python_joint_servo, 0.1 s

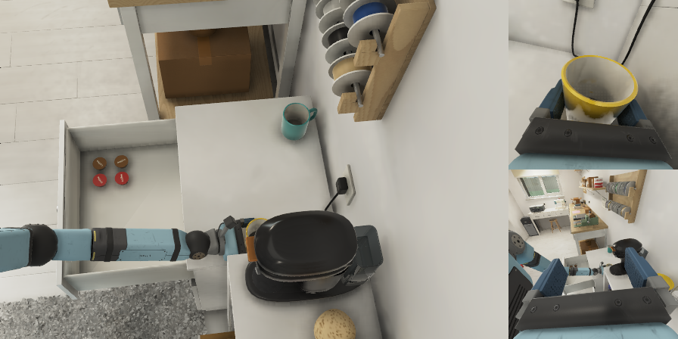R joints 51 19 -21 137 -105 68 5, 398 -59 719, 22 97 -7, 97 -22 12, 94. L joints 7 20 -10 65 -140 -12 -17, 659 444 50, 99 6 -14, 6 -100 0, 77. Torso joints 304. Camera 525 -19 1515, 9 41 -91, 99 -12 4
right.servo_j([0.890, 0.339, -0.369, 2.399, -1.838, 1.178, 0.082])
right.gripper.move(0.094)
left.servo_j([0.122, 0.356, -0.178, 1.141, -2.436, -0.210, -0.299])
left.gripper.move(0.077)
torso.move(0.304)

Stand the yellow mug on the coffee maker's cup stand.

right.servo_j([0.891, 0.339, -0.368, 2.400, -1.837, 1.178, 0.083])
left.servo_j([0.108, 0.351, -0.155, 1.173, -2.433, -0.186, -0.316])
left.gripper.move(0.067)
